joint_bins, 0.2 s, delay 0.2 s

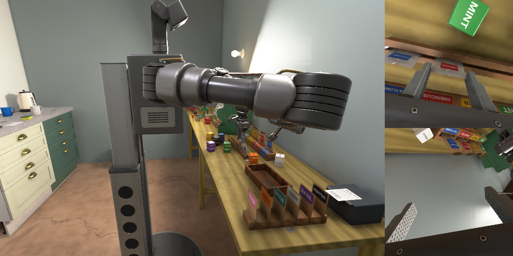R joints 86 41 -104 112 -9 -11 103, 581 -44 250, 43 81 -41, -78 56 29, 110. L joints 91 37 -112 104 -69 -4 158, 494 271 80, -1 0 -100, -3 100 0, 55. Torso joints 770. Base. Camera 116 -837 483, 7 96 -28, 100 -7 -1

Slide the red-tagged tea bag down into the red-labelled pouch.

129 128 128 128 128 128 129 255 137 130 132 134 121 136 133 126 127 128 128 128
